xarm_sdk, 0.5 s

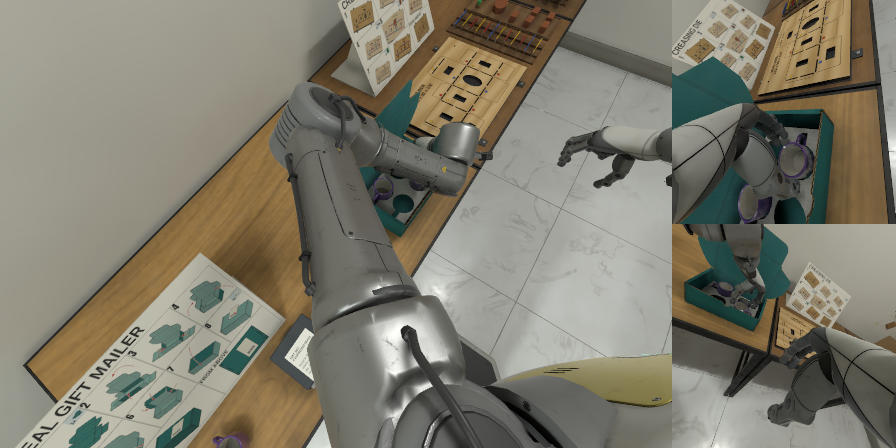R 489 -301 932, 0 0 -100, 87 49 0, 66, tips 12 10 134, 25 92 136, 6 92 136, -11 43 71. L 619 2 806, -15 11 -98, -99 2 15, 64, tips 12 -12 134, 25 -95 136, 7 -90 135, -11 -44 71. Base. Camera 171 275 1548, 41 -2 -91, -14 -99 -4
right.set_servo_cartesian([488.6, -301.1, 932.5, 179.9, 0.0, 119.5])
right.set_gripper_position(541)
right.move_thumb(11.9, 9.6, 133.6)
right.move_index(25.2, 91.9, 135.7)
right.move_middle(6.5, 91.7, 135.7)
right.move_ring(-11.1, 43.2, 71.2)
left.set_servo_cartesian([619.1, 2.2, 806.4, 171.3, 6.1, -92.2])
left.set_gripper_position(522)
left.move_thumb(12.3, -12.3, 134.1)
left.move_index(25.5, -94.8, 135.9)
left.move_middle(7.1, -89.7, 135.4)
left.move_ring(-10.8, -43.9, 70.8)
base.move(0.0, 0.0, 0.0)

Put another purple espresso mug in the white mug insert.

right.set_servo_cartesian([488.1, -300.9, 932.9, 179.9, 0.1, 119.5])
right.set_gripper_position(545)
right.move_thumb(11.8, 9.1, 133.6)
right.move_index(25.2, 91.8, 135.7)
right.move_middle(6.8, 91.5, 135.6)
right.move_ring(-11.1, 43.4, 70.8)
left.set_servo_cartesian([566.6, 52.0, 876.0, 175.5, 3.5, -87.1])
left.set_gripper_position(502)
left.move_thumb(12.2, -12.8, 134.1)
left.move_index(25.5, -90.1, 136.0)
left.move_middle(7.0, -90.1, 135.4)
left.move_ring(-10.8, -43.9, 70.9)
